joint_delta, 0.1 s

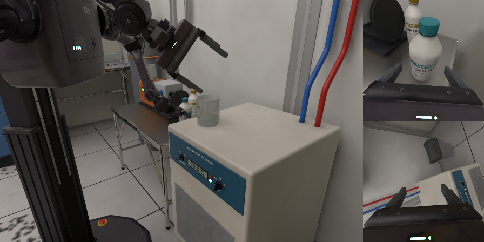R joints 134 41 -125 134 -45 -29 65, 508 -75 1101, 76 26 -60, -56 -23 -80, 90. L joints -11 78 -60 91 26 -60 -53, 280 636 731, 32 78 -53, 93 -38 1, 110. Torso joints 742. Camera 549 -613 1184, -19 91 -36, 98 20 -3

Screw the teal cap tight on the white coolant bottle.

R500499500500500501500500 L485555472617580431460500
